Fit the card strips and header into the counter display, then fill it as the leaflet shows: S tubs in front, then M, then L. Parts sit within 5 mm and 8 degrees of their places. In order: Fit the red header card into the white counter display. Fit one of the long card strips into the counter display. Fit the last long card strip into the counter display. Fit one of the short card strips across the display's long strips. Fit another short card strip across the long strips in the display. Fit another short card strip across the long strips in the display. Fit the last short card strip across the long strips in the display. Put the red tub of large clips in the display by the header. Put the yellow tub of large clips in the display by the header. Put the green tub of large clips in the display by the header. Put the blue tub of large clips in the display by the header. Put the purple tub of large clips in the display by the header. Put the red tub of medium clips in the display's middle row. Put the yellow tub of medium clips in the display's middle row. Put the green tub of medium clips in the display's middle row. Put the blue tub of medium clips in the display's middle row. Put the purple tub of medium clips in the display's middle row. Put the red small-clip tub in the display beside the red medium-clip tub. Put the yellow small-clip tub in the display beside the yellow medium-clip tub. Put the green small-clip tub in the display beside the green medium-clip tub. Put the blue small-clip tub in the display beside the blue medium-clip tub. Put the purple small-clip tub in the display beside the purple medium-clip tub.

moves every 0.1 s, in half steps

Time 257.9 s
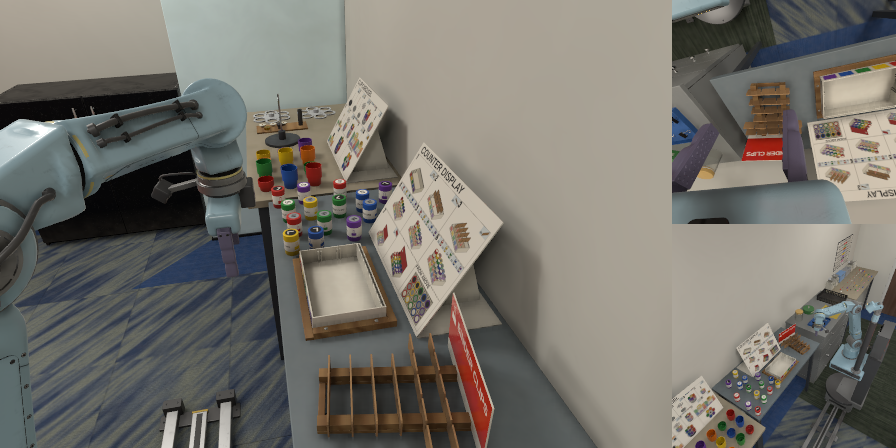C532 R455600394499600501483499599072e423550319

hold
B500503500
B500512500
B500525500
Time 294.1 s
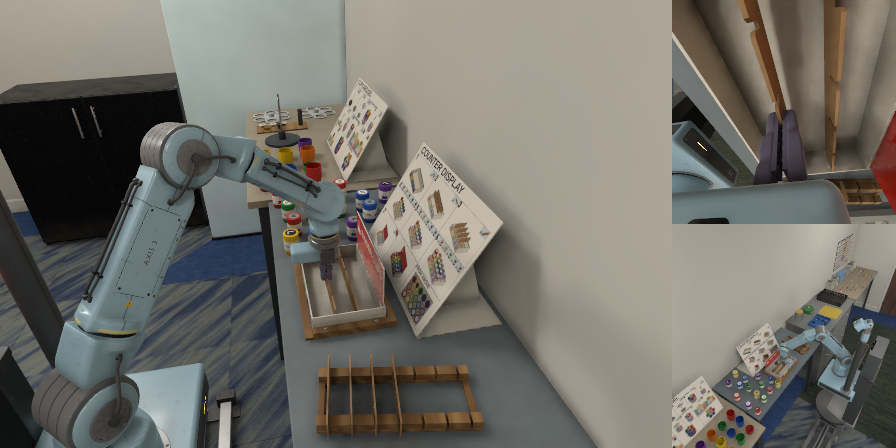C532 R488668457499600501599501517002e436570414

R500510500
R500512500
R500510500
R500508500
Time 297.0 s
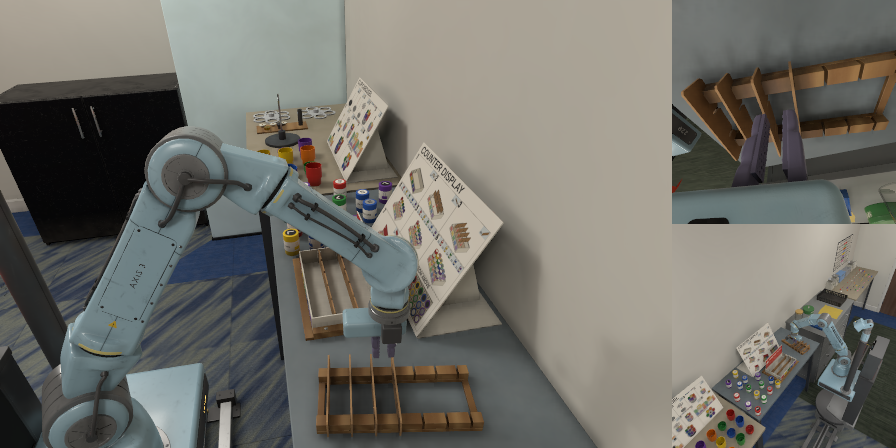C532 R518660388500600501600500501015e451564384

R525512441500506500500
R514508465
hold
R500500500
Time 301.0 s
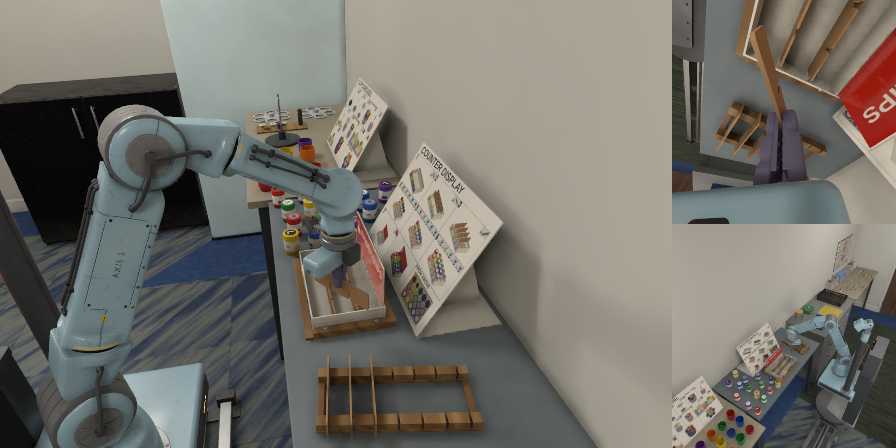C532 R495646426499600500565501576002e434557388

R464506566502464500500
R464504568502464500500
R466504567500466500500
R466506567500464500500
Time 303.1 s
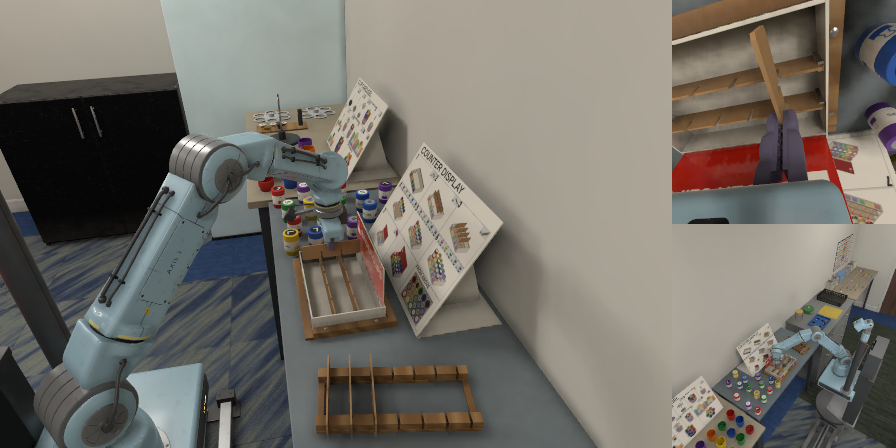C532 R490660477500600501483500599002e446577415

R500518498
R500518500
R500520500
R500526500
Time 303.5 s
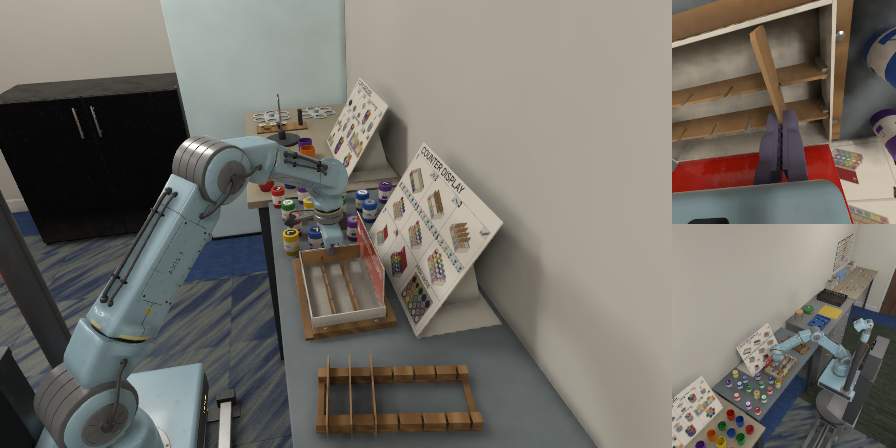C532 R490663477500600500483500599002e447578416

R500528500
R500530500
R500524500
R500518500
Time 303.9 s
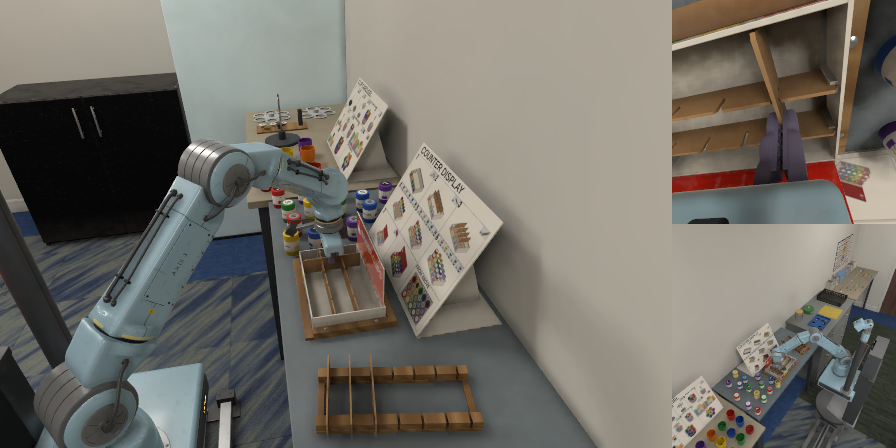C532 R490670477500600500483500599002e448580418

R500510500
hold
hold
R500502500502500500510
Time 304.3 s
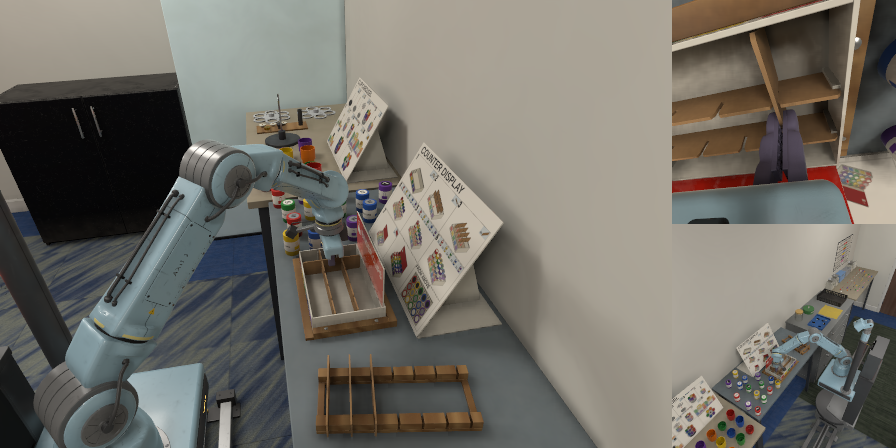C532 R490671477500600500483500599002e448581418

R500502500502500500509
R500500500500500500500
hold
R500492502
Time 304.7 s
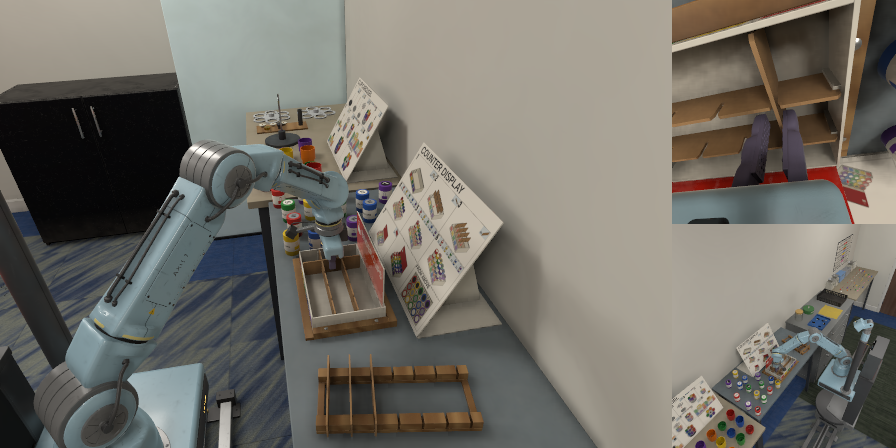C532 R490671477500600501483499599015e449581418

R500476504
R500464502500506500500
R500466496500518500500
R504476486500530500500
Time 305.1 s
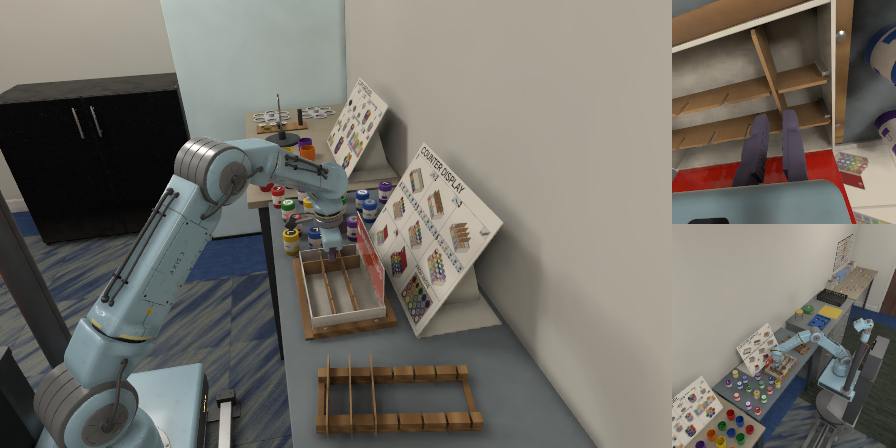C532 R490665477500600501489499599015e447579417

R507482473500536500500
R509486461500536500500
R512490451500538500500
R513492443500538500500
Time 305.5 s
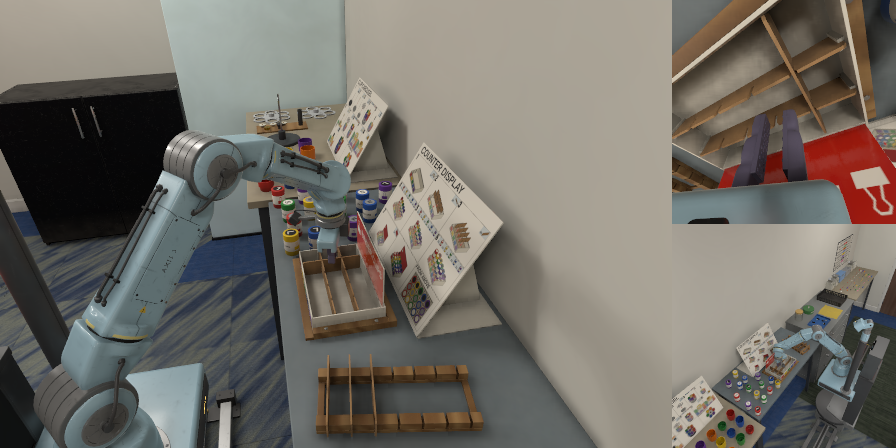C532 R491662470500600501513499599015e444574413

R513494437500536500500
R514494435500536500500
R514496431500536500500
R517496425500538502500
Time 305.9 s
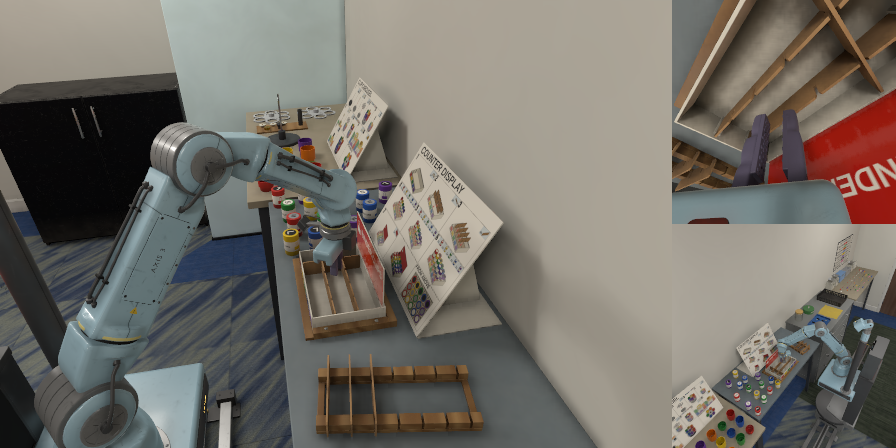C532 R495661454501600501544499590015e443569406

R517496423500536502500
R517498421500536500500
R518498417500538500500
R518498416500538500500
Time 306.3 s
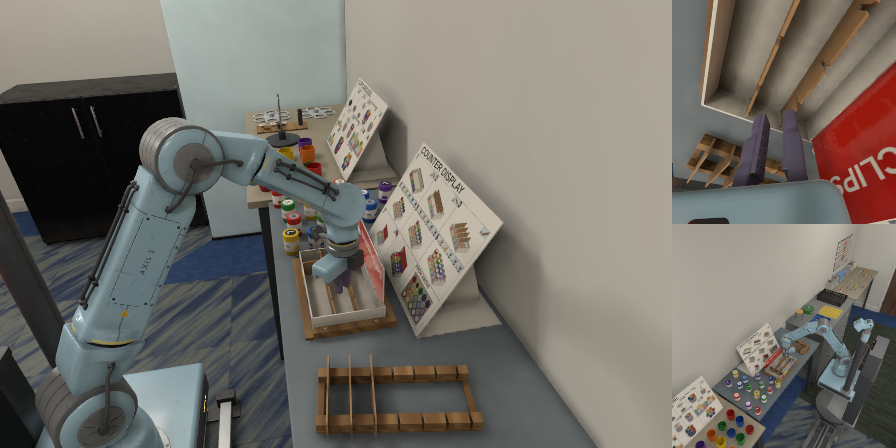C532 R498660440500600501564499576015e442565399

R518498414498536500500
R518498414500536500500
R518500414500536500500
R518502414500536502500
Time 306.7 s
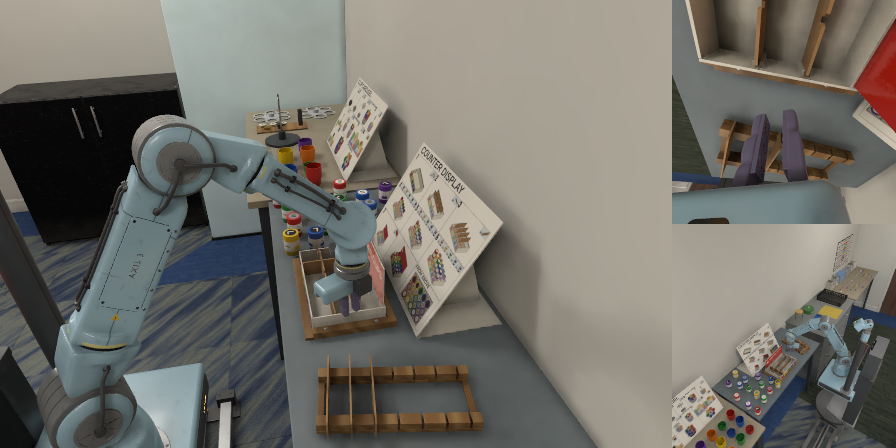C532 R503660421500600501583499555015e442562392

R518500412500538502500
R518500414500538500500
R518502412500538500500
R518502414500536500500
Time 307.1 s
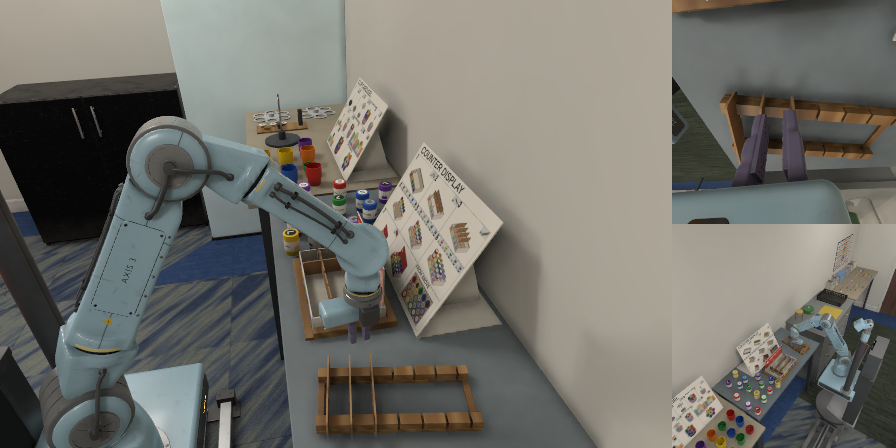C532 R507660399500600501597500526015e444560386

R518502416500536500500e514498469
R515504421498534500500
R514508435500528500500
R509508459500518500500
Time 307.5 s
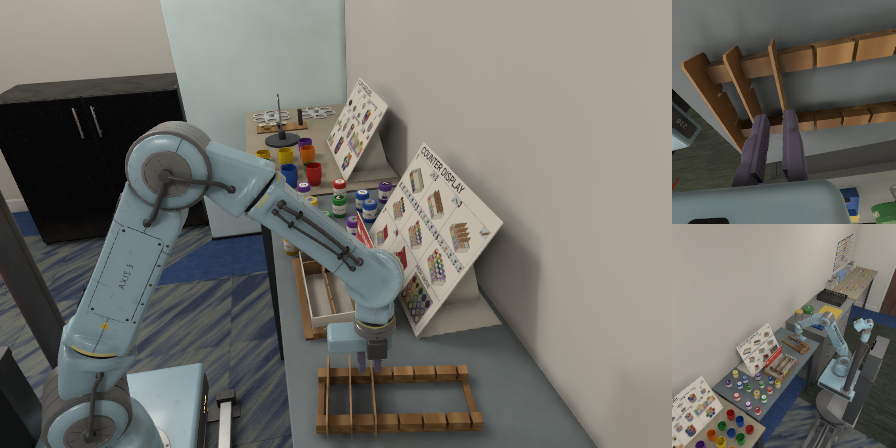C532 R511661383500600501600500502015e447560381

R505504478
hold
hold
R500516502
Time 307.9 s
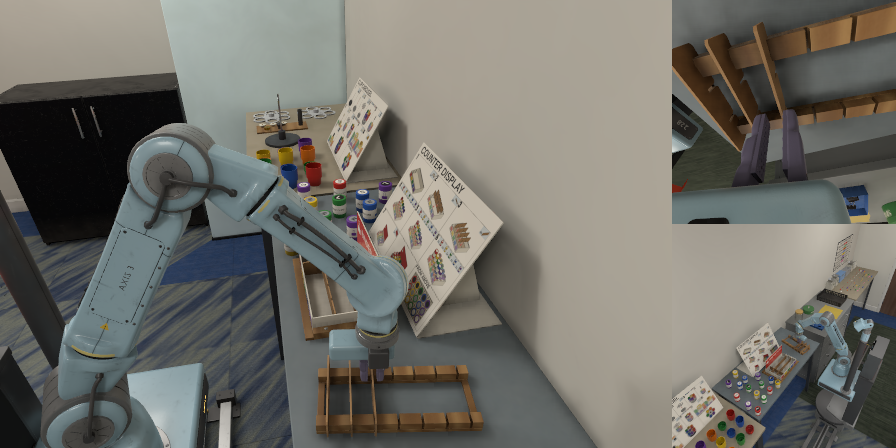C532 R512662380500600501600500498015e447561380

R500532500
R498532500
R496524500
R494520499
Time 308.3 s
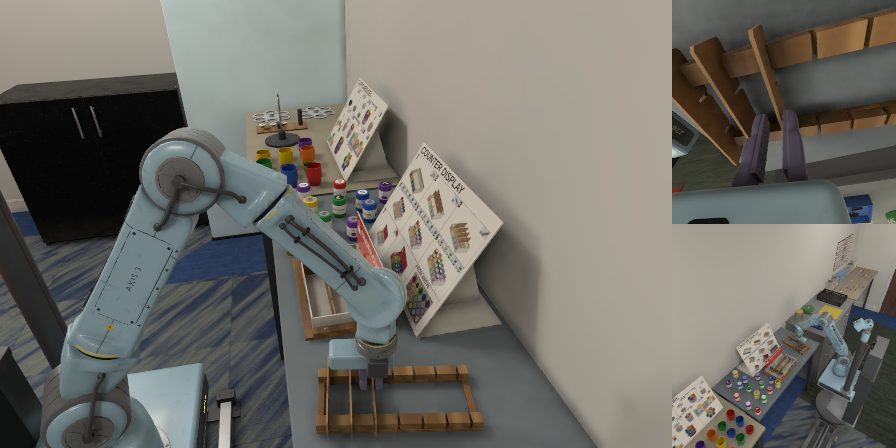C532 R511668380500600501600500498015e450563381

R496516500
hold
R498502500
hold
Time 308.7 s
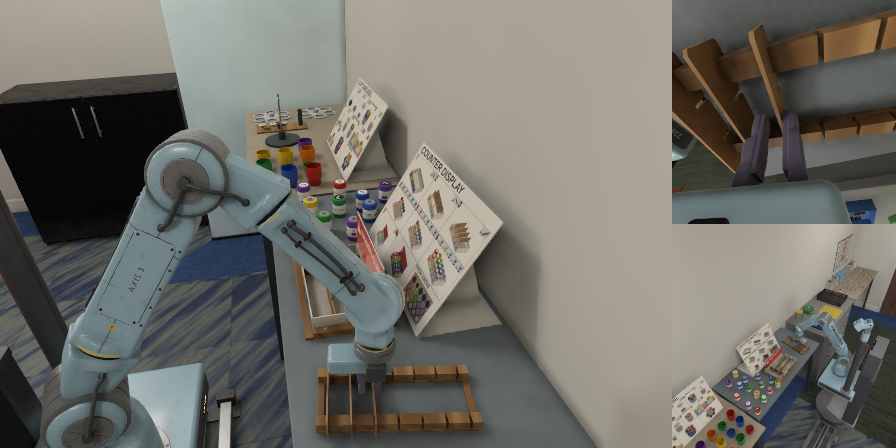C532 R510670380500600501600500498015e451563382

hold
hold
R500500500500500500485
hold
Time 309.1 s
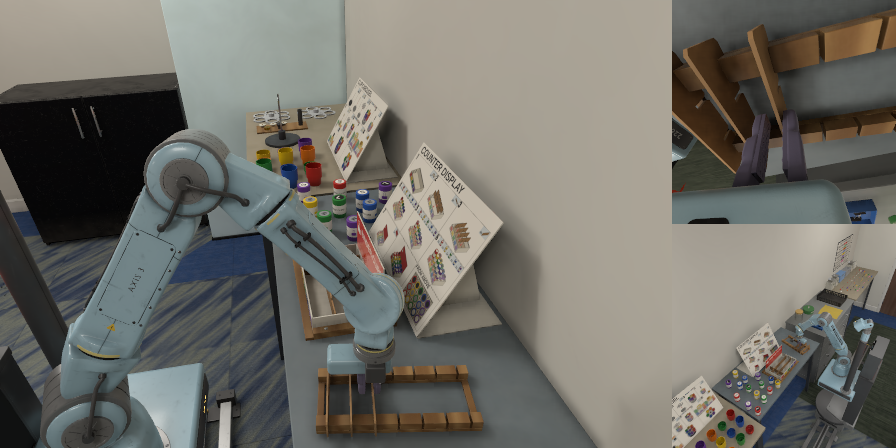C532 R510670380500600501600500498012e451563381

hold
hold
R500496500
R500484500
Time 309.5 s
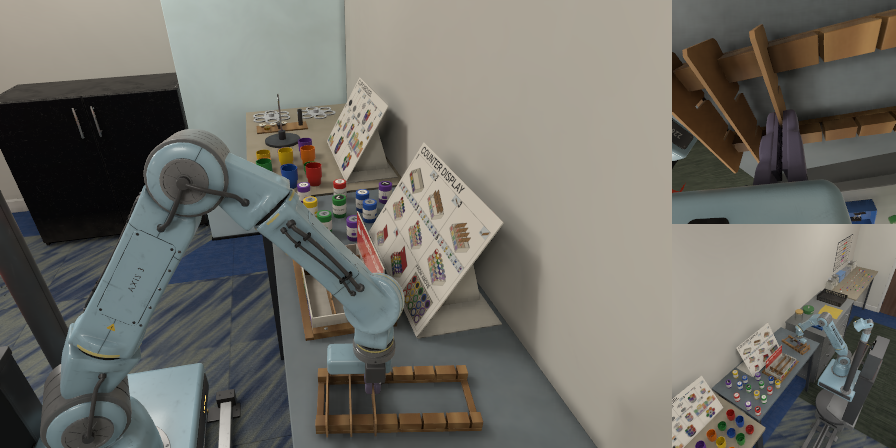C532 R510670380500600501600500498002e451563381

R500468500
R500452502500496500500
R497442508500492500500
R489440523500480500500
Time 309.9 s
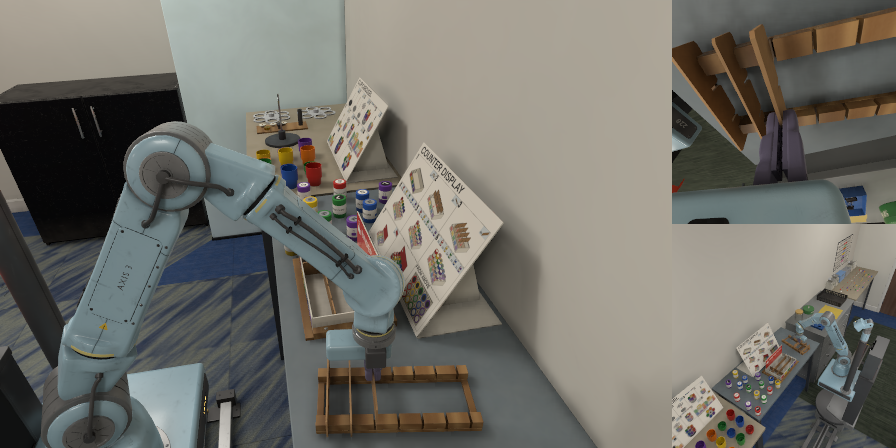C532 R510660381500600501600500501002e445559380

R483450540500470500500
R482464550500466500500
R482478554500464500500
R482488554500464500500
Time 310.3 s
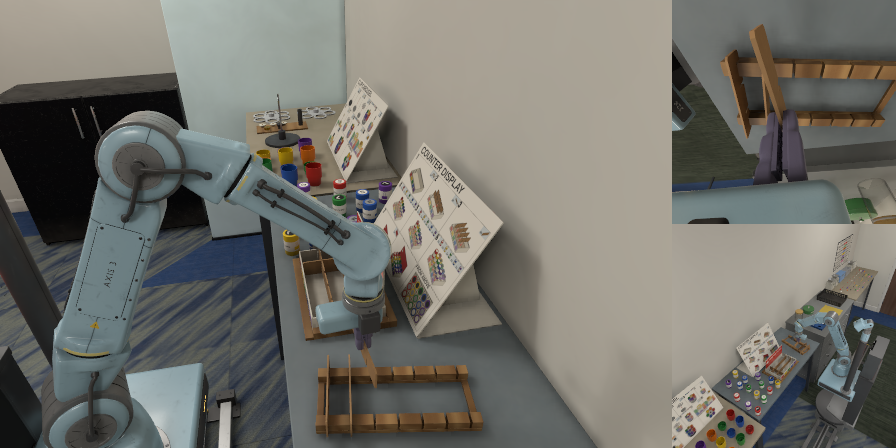C532 R506652391500600501597500526002e438556380

R479492556500464500500
R477496560500464500500
R479500558500464500500
R479502558500464500500
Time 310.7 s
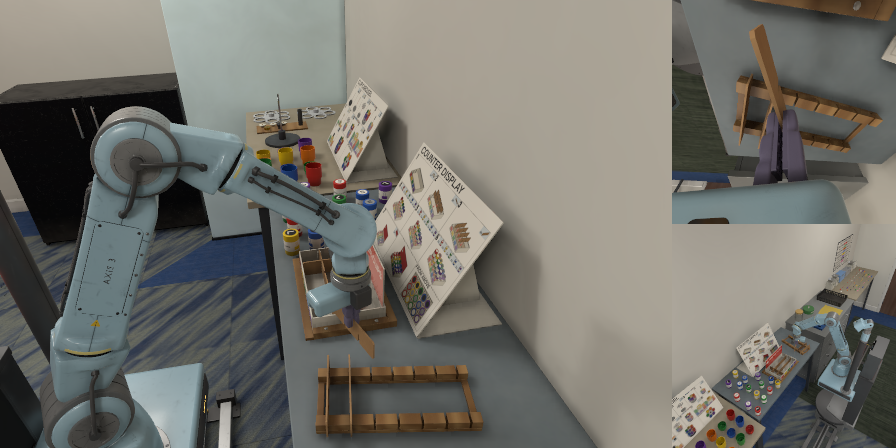C532 R501651403500600501586500551002e436556382

R479504558500464500500
R479504558500464500500
R481504558500464500500
R483506562500464500500
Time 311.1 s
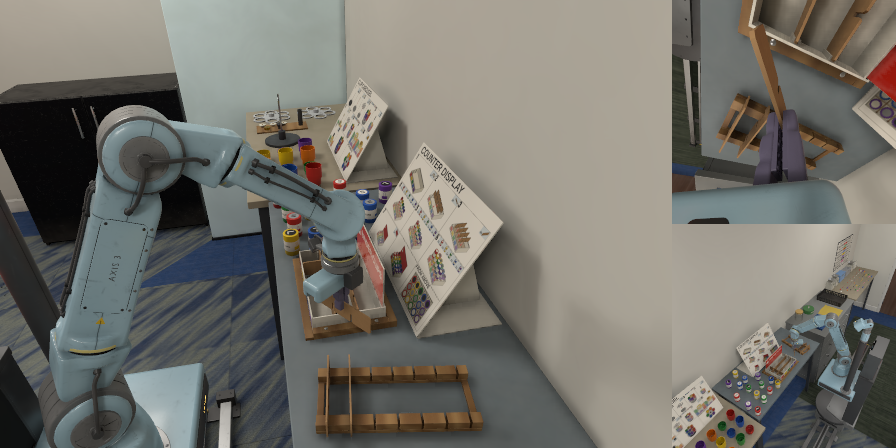C532 R497651414500600501571500571002e435556385

R485506561500464500500
R485506563500464500500
R485506561500466500500
R488508565500464500500
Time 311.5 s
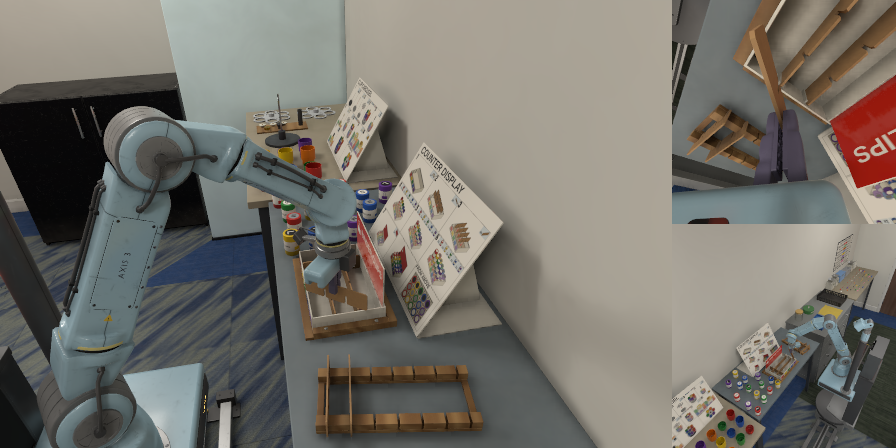C532 R493653430500600500546500589002e436558390

R491510563500464500500
R493510564502464500500
R494512568500464500500
R498512568500464500500
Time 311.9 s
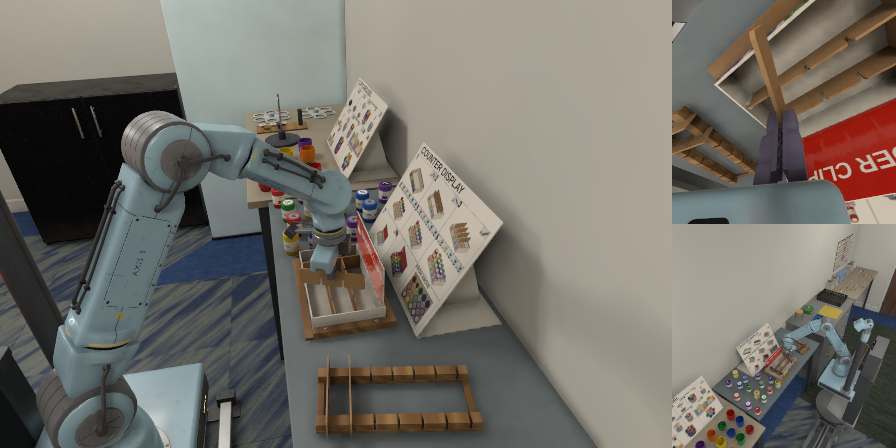C532 R491655444500600500520500598002e439562397

R500512568500464500500
R502514569500464500500
R504516567502466500500
R508514555502472498500
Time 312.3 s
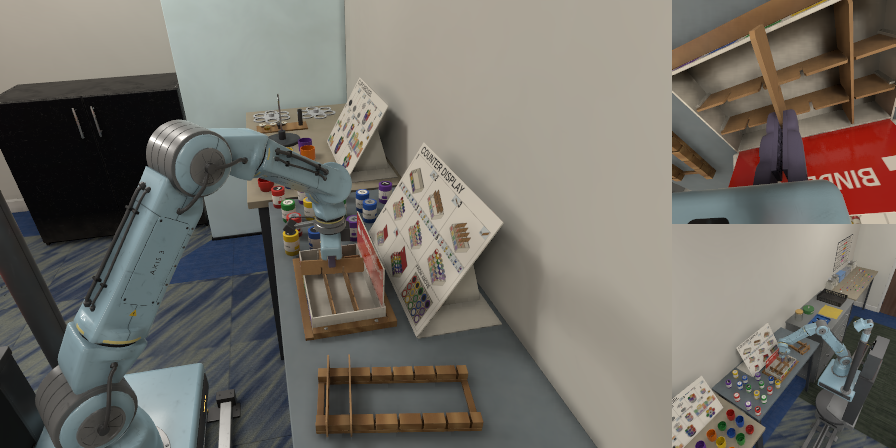C532 R491657457500600500497500600002e444568404

R505510541500480500500
R501504522500490500500
R501502508
hold
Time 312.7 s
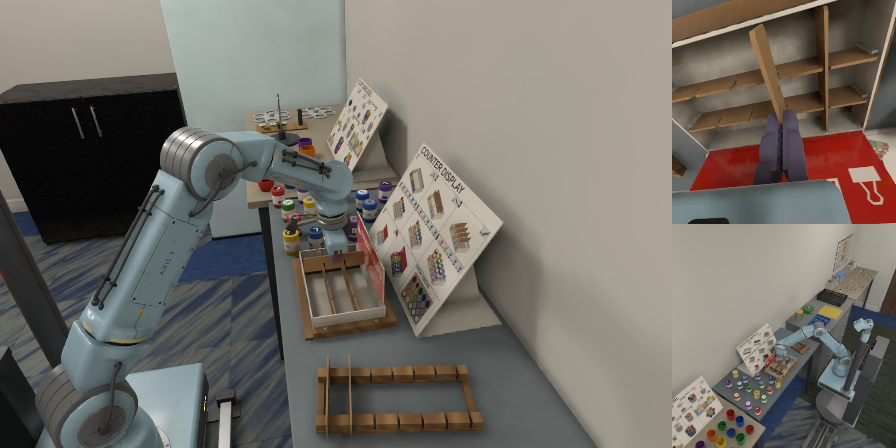C532 R492659464500600501484499599002e446571408

hold
R500508500
R502514500500498500500
R502518500
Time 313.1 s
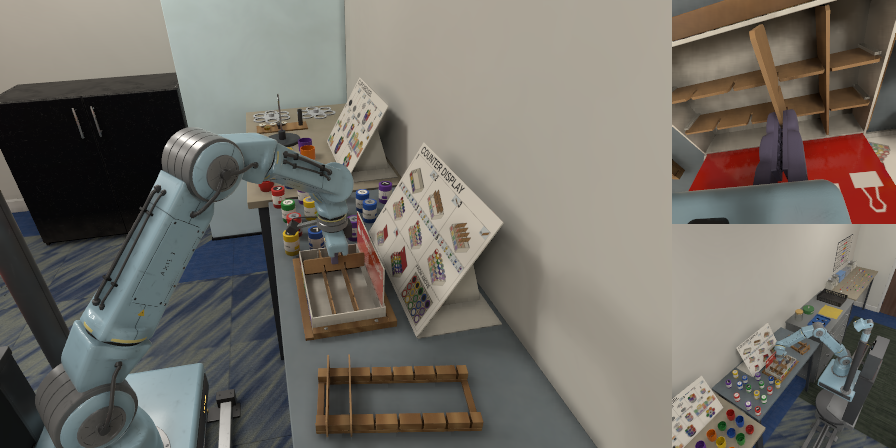C532 R493661465500600501483499599002e447572408

R500520498
R500524500
R500528500
R500530500
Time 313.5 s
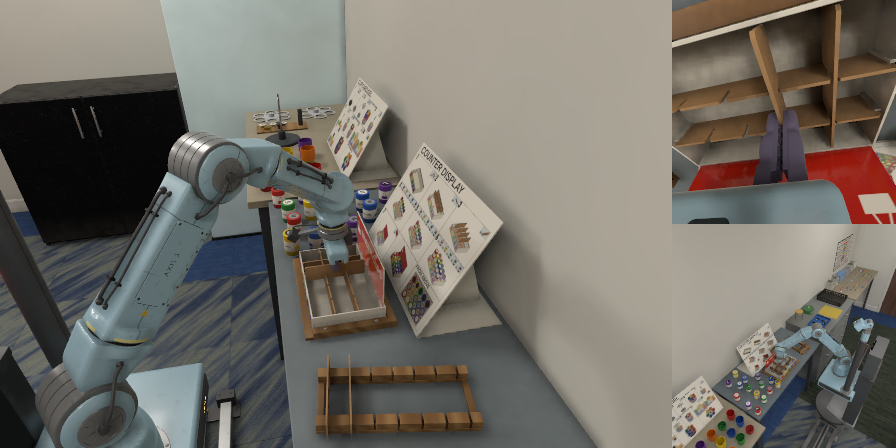C532 R492667464500600501483499599002e448574409

R500526500
R500522500
R500516500
R500510500
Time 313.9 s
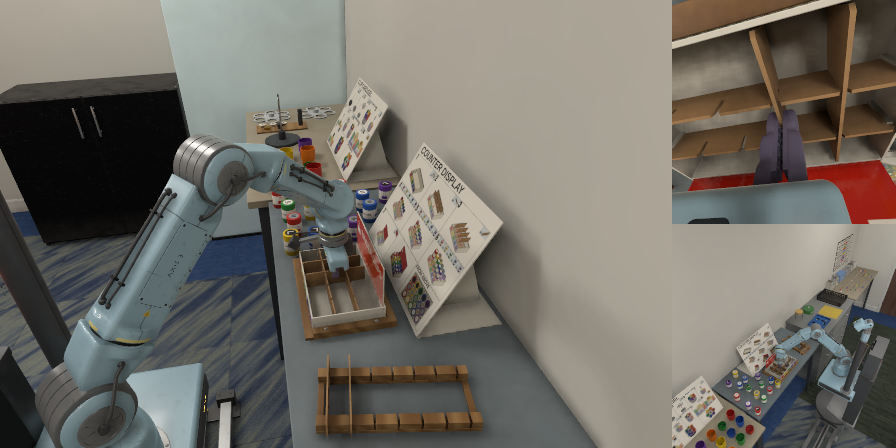C532 R493671464500600501483499599002e449576411

hold
hold
R500502500500500500510
R500502500500500500509
hold
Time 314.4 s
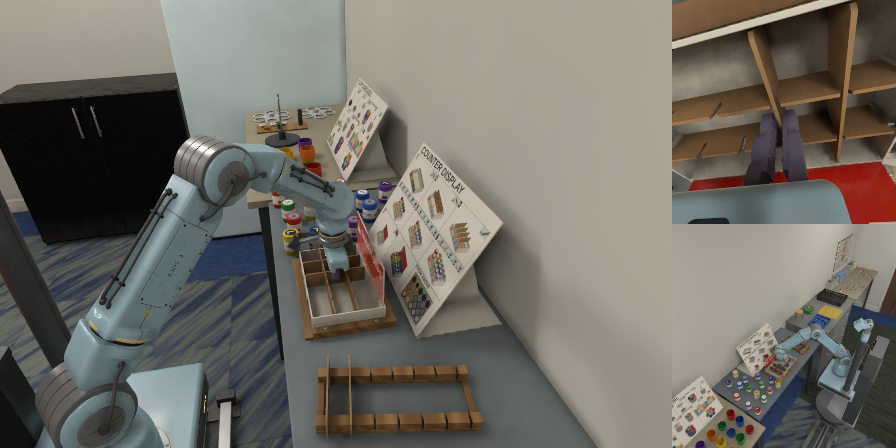C532 R493671464500600501483499599014e449576411

hold
R500488502
R500472502
R498464500500508500500
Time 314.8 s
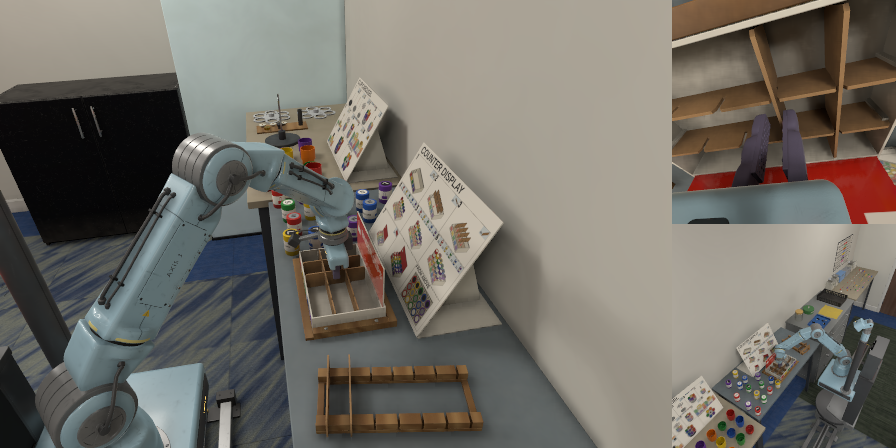C532 R492668465500600501483499599015e449575410

R501468494500522500500
R502476482500532500500
R503482470500536500500
R504488462500536500500
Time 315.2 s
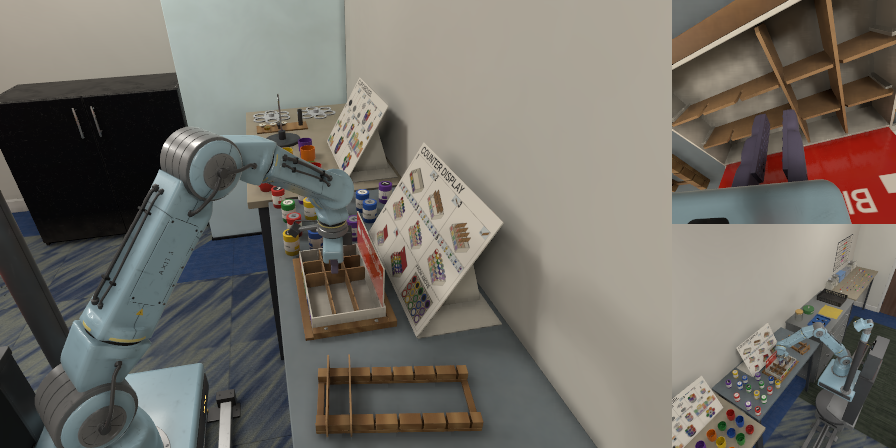C532 R493663461500600501504499600015e446571408

R505492456500536500500
R506492448500538500500
R506492444500538500500
R507494440500538500500
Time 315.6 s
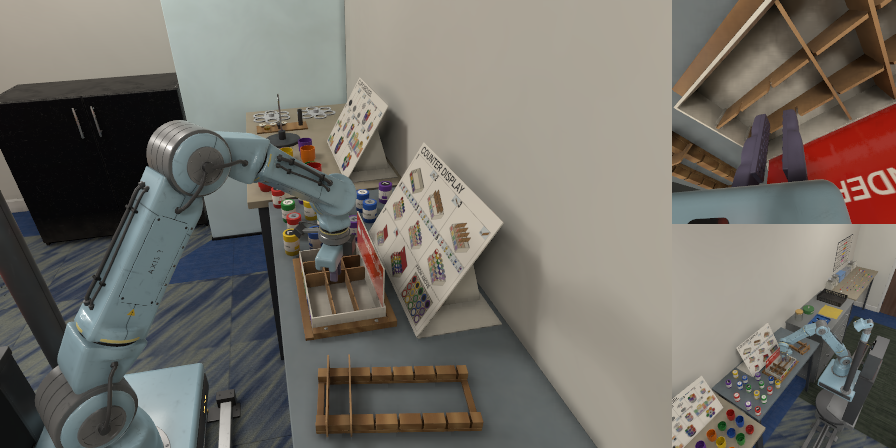C532 R494661450500600501532499595015e443567403

R507496438500538500500
R505496436498536500500
R506496434500536500500
R506498432500536500500
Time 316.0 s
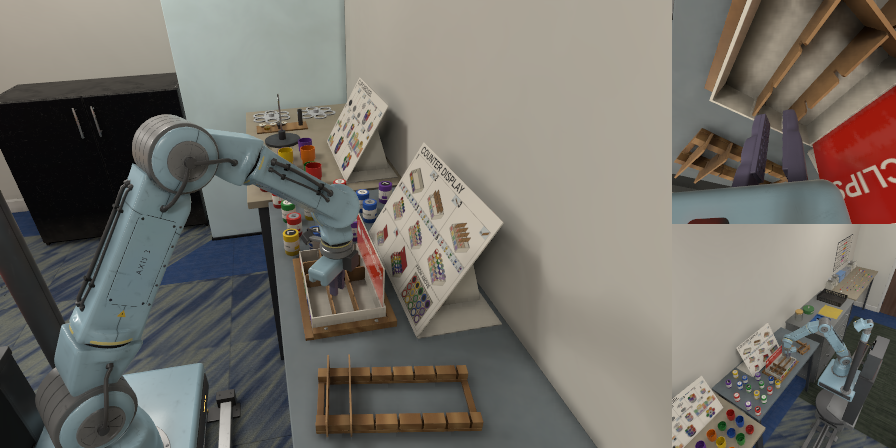C532 R495660437500600501557499582015e440563397

R508498430500536502500
R506500430500538502500
R506500428500538500500
R507500426498538500500
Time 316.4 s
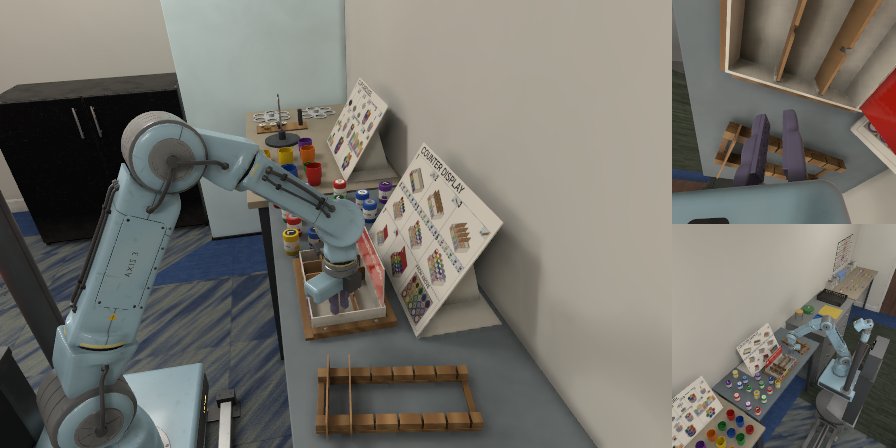C532 R497660423500600501576500565015e439560392

R508498428500536500500
R509500427500536500500
R507500424500536500500
R507500424500538500500
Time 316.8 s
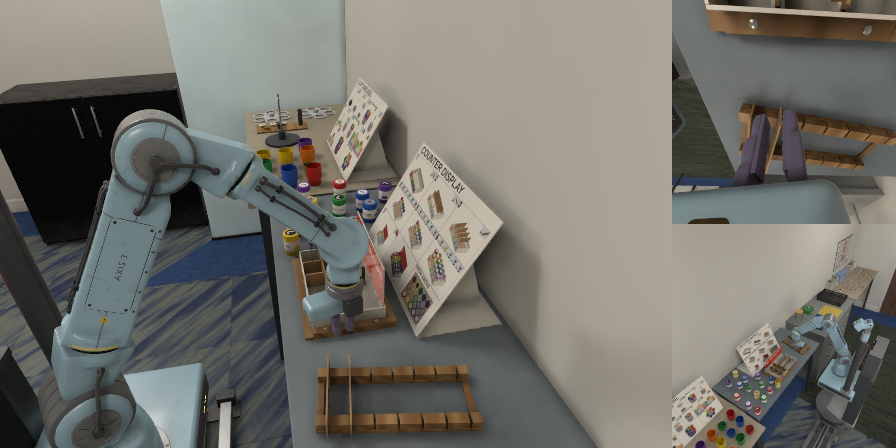C532 R499660405500600501592500539015e438558386

R507502424500536500500
R507502426500536500500
R507504424500536500500
R508504430500532500500
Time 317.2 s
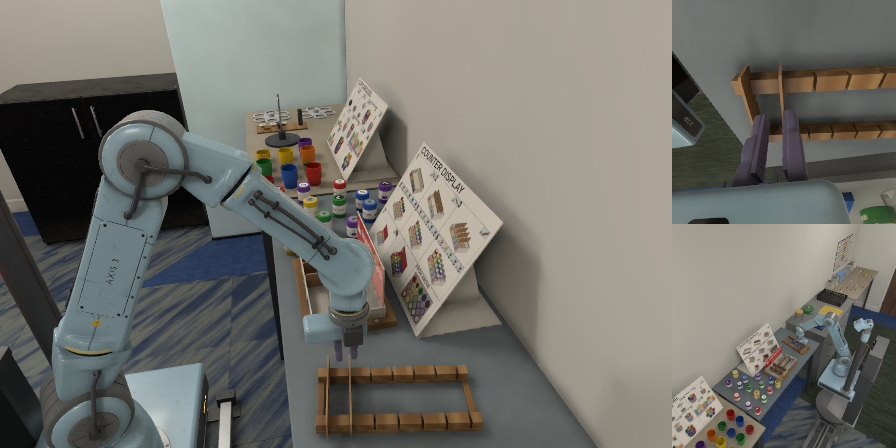C532 R501661389500600501599500512015e439557381

R506508444500526502500
R504506464500516500500
R502504484
R500500498498502500500
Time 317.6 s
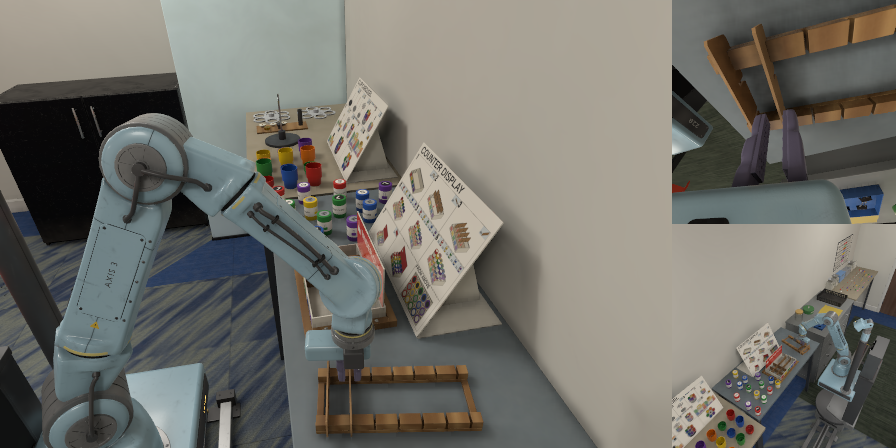C532 R502662380500600501600500499015e440557379

R500500500
R500500500500500500500
R498508500
R498524500
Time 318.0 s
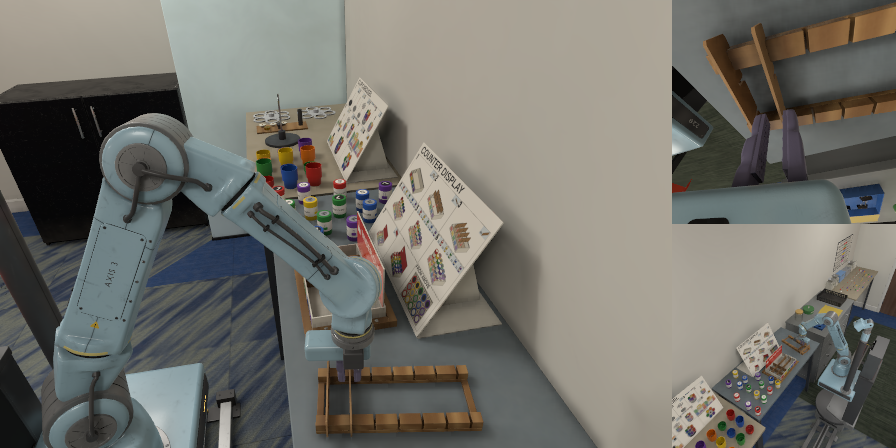C532 R502662380500600501600500498015e441557380

R496532500
R496530500
R496522500
R496518500
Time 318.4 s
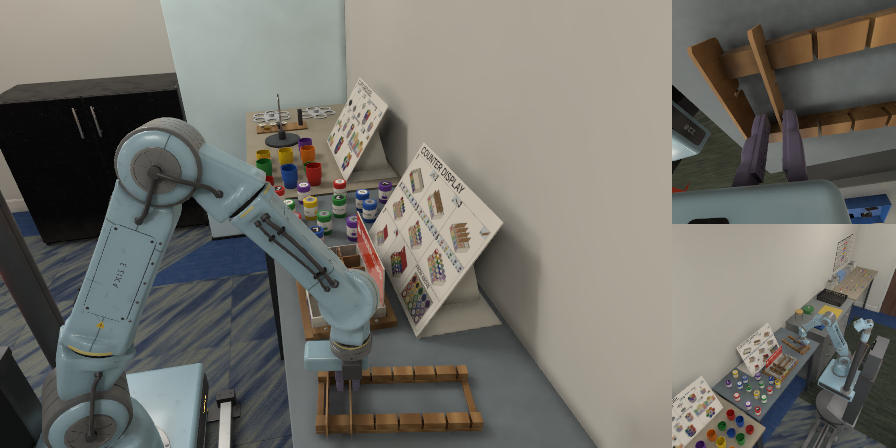C532 R501668380500600501600500498015e444559381

R496512500
hold
hold
hold
